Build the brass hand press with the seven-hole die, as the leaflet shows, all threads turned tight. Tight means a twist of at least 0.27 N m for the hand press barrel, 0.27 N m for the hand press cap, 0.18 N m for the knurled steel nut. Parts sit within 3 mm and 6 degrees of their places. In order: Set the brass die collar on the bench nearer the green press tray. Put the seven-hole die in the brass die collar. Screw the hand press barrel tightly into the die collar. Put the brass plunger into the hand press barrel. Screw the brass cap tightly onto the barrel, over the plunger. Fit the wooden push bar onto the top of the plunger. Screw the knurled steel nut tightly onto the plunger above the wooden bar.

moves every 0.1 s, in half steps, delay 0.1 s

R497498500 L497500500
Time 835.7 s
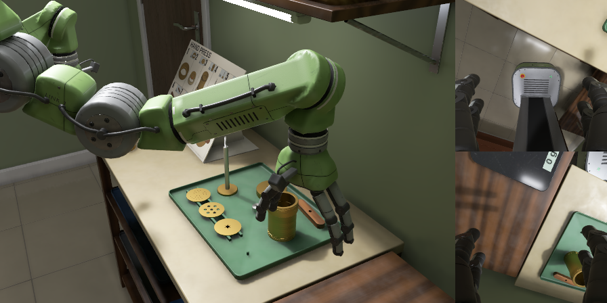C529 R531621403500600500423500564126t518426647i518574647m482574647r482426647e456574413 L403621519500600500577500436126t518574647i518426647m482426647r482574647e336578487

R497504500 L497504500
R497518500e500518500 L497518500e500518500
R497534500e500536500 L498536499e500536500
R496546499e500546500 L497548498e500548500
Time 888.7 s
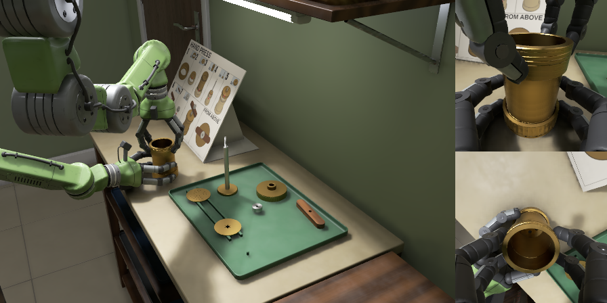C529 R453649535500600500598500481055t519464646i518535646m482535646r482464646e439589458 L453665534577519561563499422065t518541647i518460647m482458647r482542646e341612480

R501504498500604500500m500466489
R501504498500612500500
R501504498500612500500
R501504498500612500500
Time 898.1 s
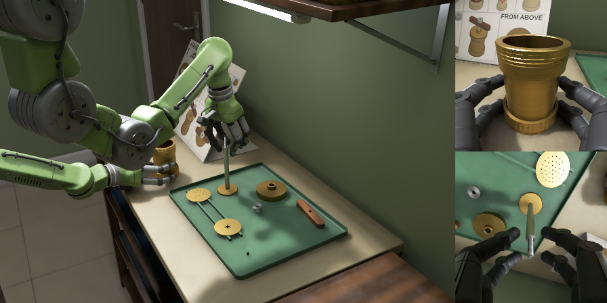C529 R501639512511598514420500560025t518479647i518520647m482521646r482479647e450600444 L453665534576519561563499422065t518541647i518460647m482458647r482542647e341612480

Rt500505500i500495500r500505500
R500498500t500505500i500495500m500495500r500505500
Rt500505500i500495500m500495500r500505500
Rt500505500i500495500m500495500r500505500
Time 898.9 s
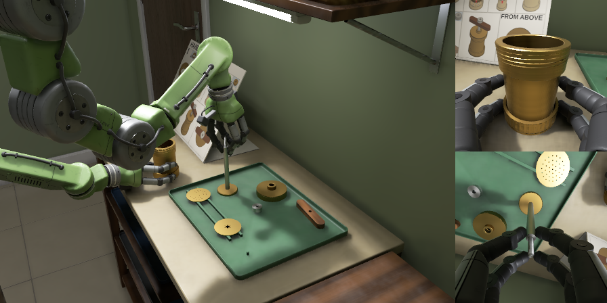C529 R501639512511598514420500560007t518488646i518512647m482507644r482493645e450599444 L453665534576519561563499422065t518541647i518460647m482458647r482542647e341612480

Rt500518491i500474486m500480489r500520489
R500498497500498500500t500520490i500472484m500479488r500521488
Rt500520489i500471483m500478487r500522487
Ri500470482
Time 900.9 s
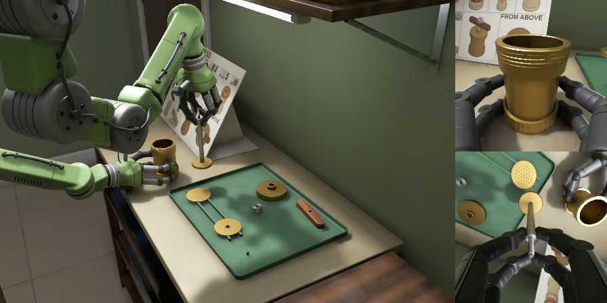C529 R480618522508598516410500543005t518489646i518511646m482505643r482495643e445590451 L453665534576519561563499422065t518541647i518460647m482458647r482542647e341612480

R427442552500478500500e486450537
R431462550502480501500e486468534
R435482545502482501500e487484530
R442502535500484500500e487498522
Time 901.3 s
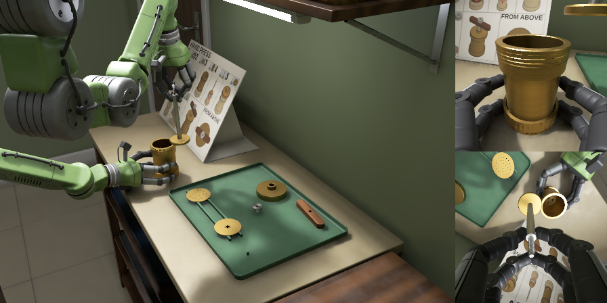C529 R464609533505598517404500528005t518489646i518511646m482505643r482495643e442582458 L453665534576519561563499422065t518541647i518460647m482458647r482542647e342611480

R452510527500486500500e486504517
R466510518502490501500e490506510
R478508511502494501500e494504505
R489504505
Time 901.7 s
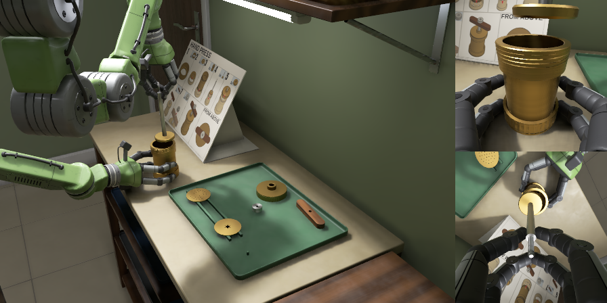C529 R455611539504598518402500519005t518489646i518511646m482505643r482495643e439583460 L453665534576519561563499422065t518541647i518460647m482458647r482542647e341612480

hold
hold
hold
R498504496499500502500
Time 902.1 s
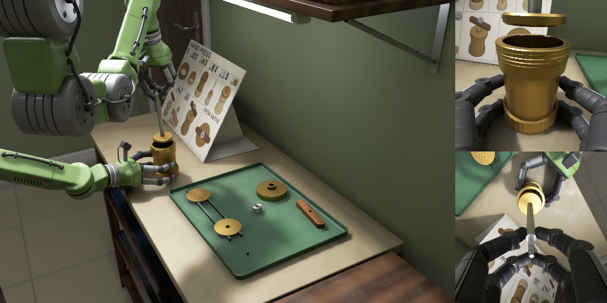C529 R455611540503598518402500519005t518489646i518511646m482505643r482495643e439584460 L453665534576519561563499422065t518541647i518460647m482458647r482542647e341612480

R498512496498500503500
R500514497496500502500
R501514498
R501512498
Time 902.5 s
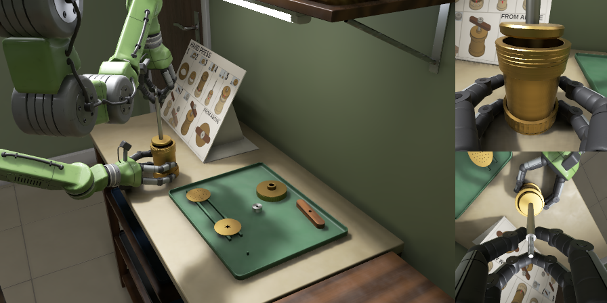C529 R454614540502599516402499519005t518490646i518511646m482505643r482495643e440584461 L453665534576519561563499422065t518541647i518460647m482458647r482542647e341612480

R501510496
R499508494
hold
hold
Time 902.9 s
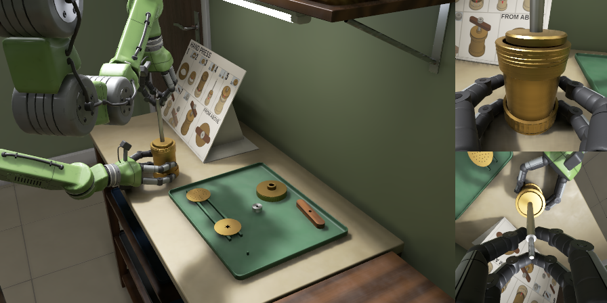C529 R455615540502599516402499519005t518490645i518511646m482505643r482495643e440585460 L453665534576519562563499422065t518541647i518460647m482457647r482542647e341612480

R498494496
R498484496
R500484497
hold
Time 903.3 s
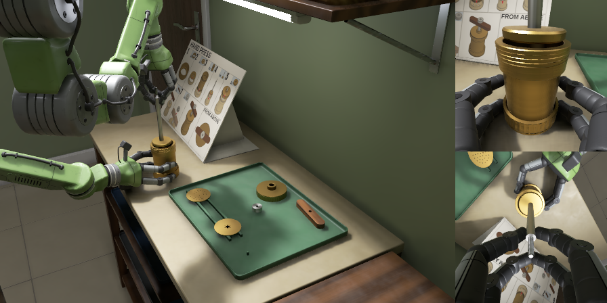C529 R454614540502599516402499519005t518490645i518511646m482505643r482495643e440584461 L453665534576519561563499422065t518541647i518460647m482458647r482542647e341612480

hold
hold
R500502497504500501500
R500508497506500502500
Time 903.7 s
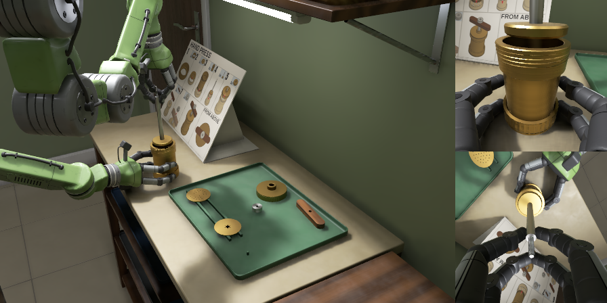C529 R454614540502598517402499519005t518490645i518511646m482505643r482495643e440585460 L453665534576519561563499422065t518541647i518460647m482458647r482542647e341612480

R500512497
R500508500
R500504500
hold
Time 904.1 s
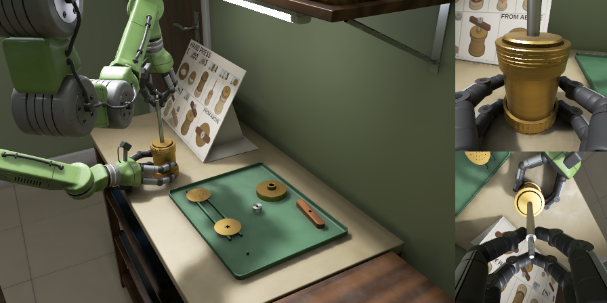C529 R455616540501598519402498519005t518490645i518511646m482505643r482495643e440587459 L453665534576520561563499422065t518541647i518460647m482458647r482542647e341612480

hold
hold
R500514497
R500534497
R500550497
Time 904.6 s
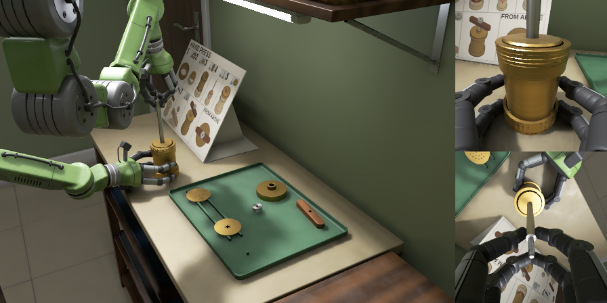C529 R455618540501598519402498519005t518490645i518511646m482505643r482495643e440589459 L453665534576519561563499422065t518541647i518460647m482458647r482542647e341612480

R500554497
R500558497
R500556497
R500544497
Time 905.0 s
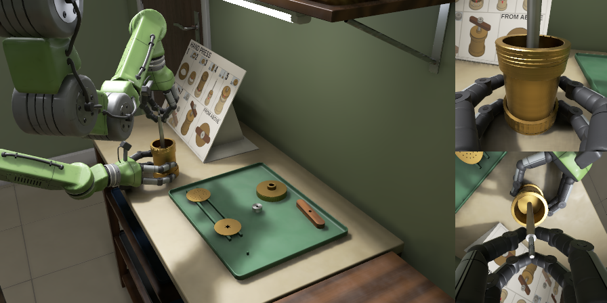C529 R455629540501598518402498519005t518490645i518511646m482505643r482495643e439593457 L453665534576520561563499422065t518541647i518460647m482458647r482542647e341612480

R498530499
R498520499
R500516497
R500508497
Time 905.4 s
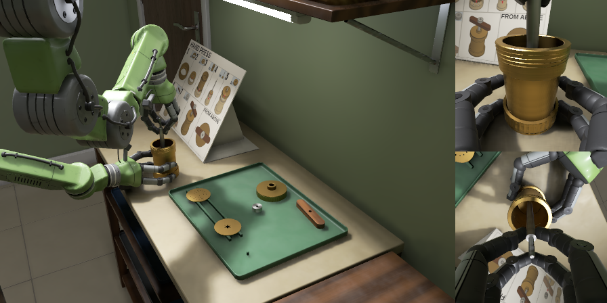C529 R454638540501598518402498519005t518490645i518511646m482505643r482495643e439596455 L453665534576520561563499422065t518541647i518460647m482458647r482542647e341612480

hold
hold
hold
R500498497t500510495i500484492m500488494r500512494
Rt500499500i500499500m500499500r500501500
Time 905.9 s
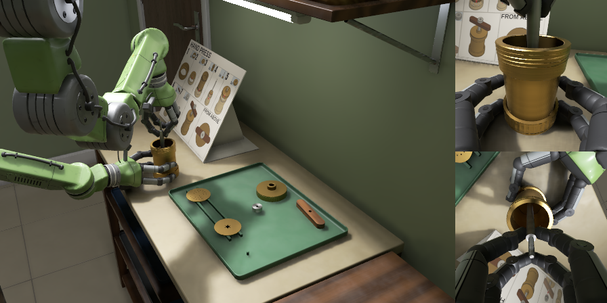C529 R454639540501598519402498519006t518489646i518511646m482505643r482495643e439596455 L453665534576519561563499422065t518541647i518460647m482458647r482542647e341612480

Ri500501500m500501500r500499500
Rt500499500i500501500m500501500r500499500
Rt500499499i500502499m500502499r500498499
Rt500498500i500502500m500502500r500498500
Rt500491500i500509500m500511501r500489501
Rt500486501i500514501m500518503r500482503
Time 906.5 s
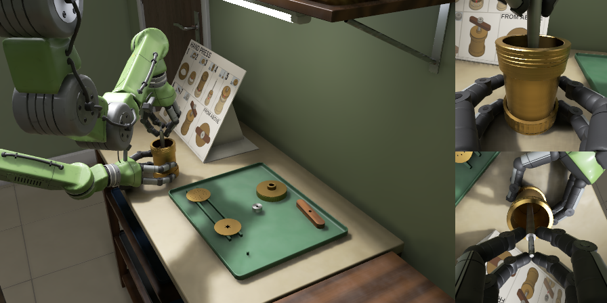C529 R455638540501598519402498519016t518484646i518516646m482510644r482490644e439596455 L453665534576519561563499422065t518541647i518460647m482458647r482542647e341612480

Rt500482500i500518500m500522502r500477502
Rt500481501i500519500m500523502r500477502
Rt500481501i500519500m500522501r500478501
Rt500482500i500519500m500520500r500480500
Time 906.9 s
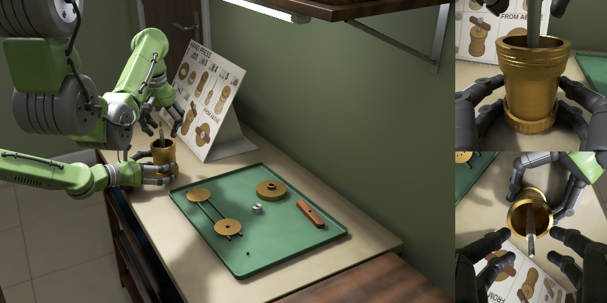C529 R455638540501598519402498519060t518461647i518537647m482536647r482463647e439596455 L453665534576519561563499422065t518541647i518460647m482458647r482542647e341612480

Rt500489500m500514500
hold
hold
hold
hold
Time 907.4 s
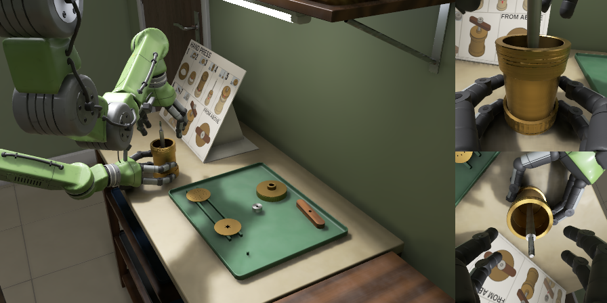C529 R455638540501598519402498519084t518450647i518550647m482550647r482450646e439596455 L453665534576519561563499422065t518541647i518460647m482458647r482542647e341612480

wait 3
R500488497
R502470497501496498500
R516450487498482496500
R539434471495462494500
R563438451494444491500
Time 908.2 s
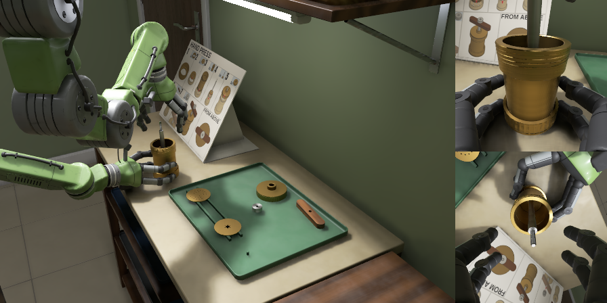C529 R457631538502598518400500510084t518450647i518550647m482550647r482450646e440593455 L453665534576519561563499422065t518541647i518460647m482458647r482542647e341612480

R585456430492434490500
R595488413491428489500
R594520407490426490500
R592546413490424490500
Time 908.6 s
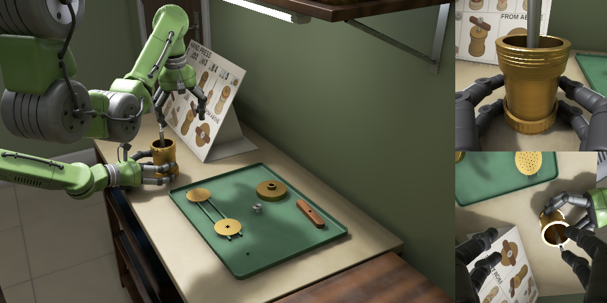C529 R472624526501599515405506469084t518450647i518550647m482550647r482450646e444589450 L453665534576519561563499422065t518541647i518460647m482458647r482542647e341612480

R596560425491424491500
R604564446490426493500
R613560467490426493500
R620556479492426494500
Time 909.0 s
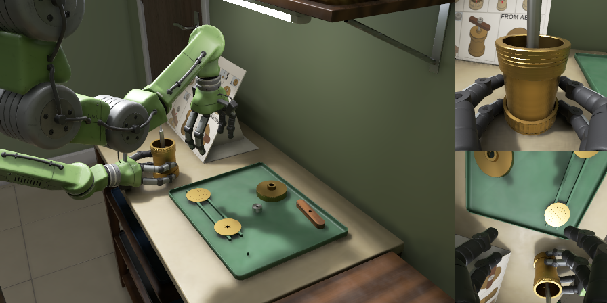C529 R495637510500600507440506420084t518450647i518550647m482550647r482450646e452589446 L453665534576519561563499422065t518541647i518460647m482458647r482542647e341612480

R623554481493426495500
R613554479495430497500
R595556476496438495500
R566552478496452495500
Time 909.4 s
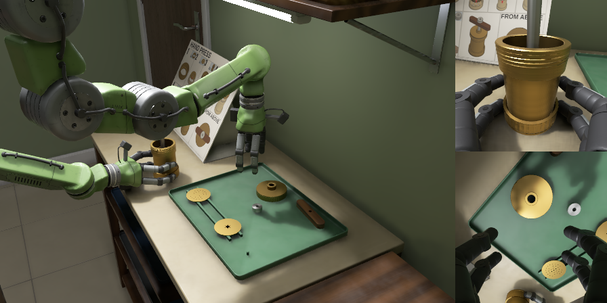C529 R519649506498600502488502401084t518450647i518550647m482550647r482450646e466586451 L453665534576520561563499422065t518541647i518460647m482458647r482542647e341612480

R536542486498470496500
R515526496500484497500
R503512500
hold
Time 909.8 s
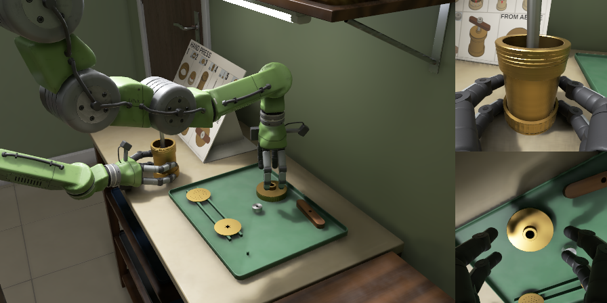C529 R527657503499600500508500400084t518450647i518550647m482550647r482450646e470585453 L453665534576520561563499422065t518541647i518460647m482458647r482542647e341612480

hold
hold
R498498499
R498500499
R500512500
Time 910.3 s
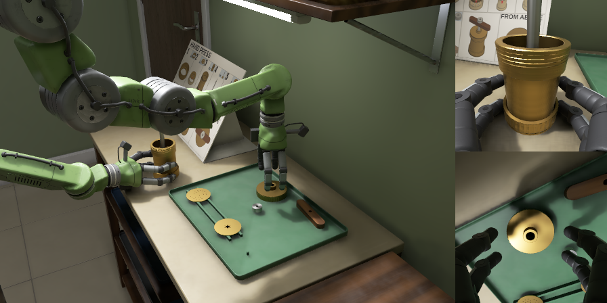C529 R527657503500600500508500400084t518450647i518550647m482550647r482450646e469586452 L453665534576519561563499422065t518541647i518460647m482458647r482542647e341612480

R500526500
R500534500
R500536500
R500534500
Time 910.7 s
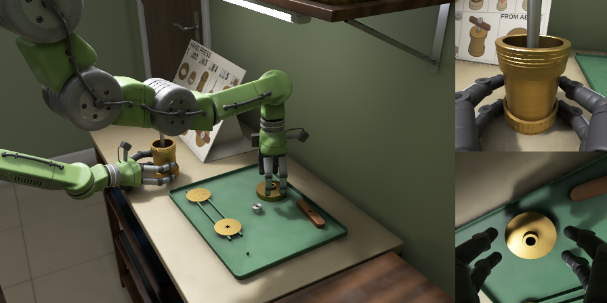C529 R527663504500600500507500400084t518450647i518550647m482550647r482450646e471587453 L453665534576520561563499422065t518541647i518460647m482458647r482542647e341612480

R498526499
R498514499
hold
hold
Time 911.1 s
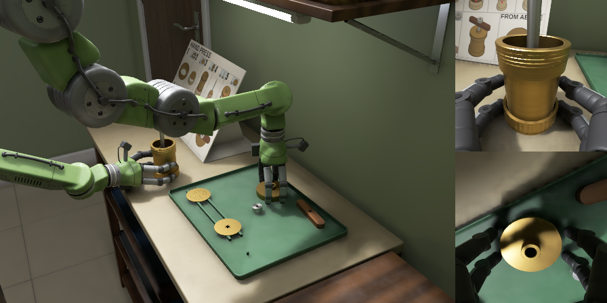C529 R528668504500600500507500400084t518450647i518550647m482550647r482450646e471587454 L453665534576520561563499422065t518541647i518460647m482458647r482542647e341612480

hold
Rt500507500i500495500m500495500r500506500
Rt500513500i500489500m500489500r500512500
Ri500488500m500488500r500512500
Ri500490500m500490500r500505500
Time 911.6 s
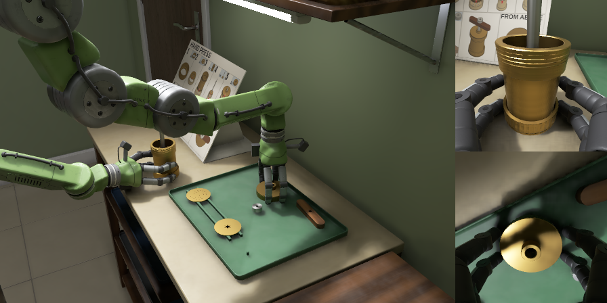C529 R527668504500600500507500400070t518458647i518544647m482544647r482457646e471587454 L453665534576519561563499422065t518541647i518460647m482458647r482542647e341612480

Rt500499500i500494500m500493500r500507500
Rt500509498i500481497m500480497r500520497
Rt500519496i500468493m500468493r500533492
R497496500t500521496i500466492m500466492r500536491
R494480501i500467492
R489458502500496500500
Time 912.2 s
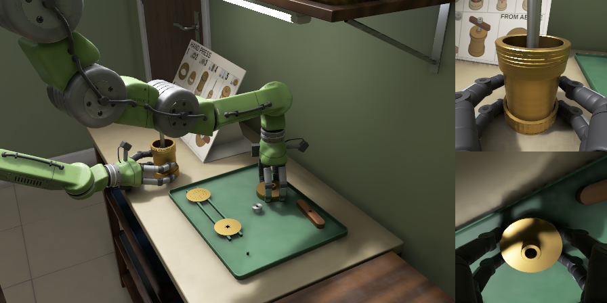C529 R527668504500600500507500400066t519459647i518541646m482541647r482459646e471587454 L453665534576520561563499422065t518541647i518460647m482458647r482542647e341612480

R463442511501474498500
R430434520500448500500e455492491 Le503500502
R403434527500430500500e444488490 Le503500500
R388432534500420500500
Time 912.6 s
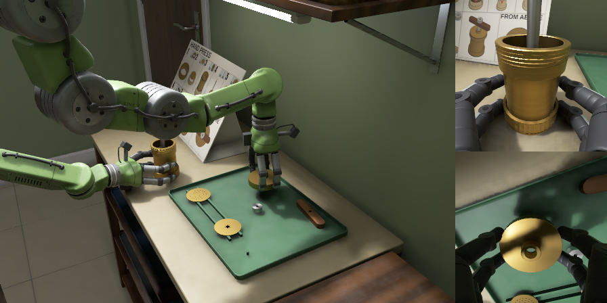C529 R518656507500600501532500405066t519459647i518541646m482541647r482459646e462586451 L453665534576519561563499422065t518541647i518460647m482458647r482542647e341612480

R381434534497416500500
R383430535499416502500
R383430535499416502500
R383430535499414502500
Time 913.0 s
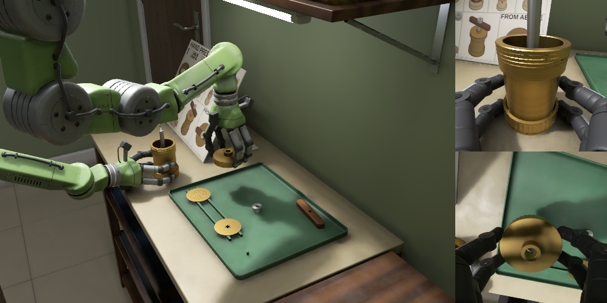C529 R494642514501600500579500439066t519459647i518541646m482541647r482459646e450583449 L453665534576519561563499422065t518541647i518460647m482458647r482542647e341612480

R382432537499414502500
R383436535499418502500
R392444532499424502500
R406454530500434503500
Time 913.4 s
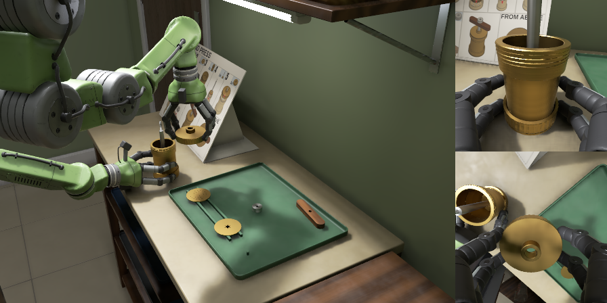C529 R472631520501600500599499488066t519459647i518541646m482541647r482459646e443578449 L453665534576519561563499422065t518541647i518460647m482458647r482542647e341612480

R430468524500452503500
R453482516500468500500
R477492508500484500500
R492496501
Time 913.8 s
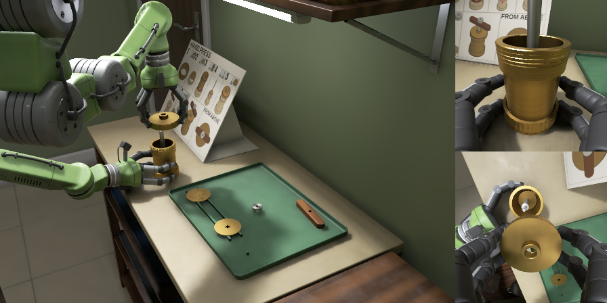C529 R456624525501600500597499526066t519459647i518541646m482541647r482458646e439573451 L453665534576519561563499422065t518541647i518460647m482458647r482542647e341612480

hold
hold
R494498515
R490500535
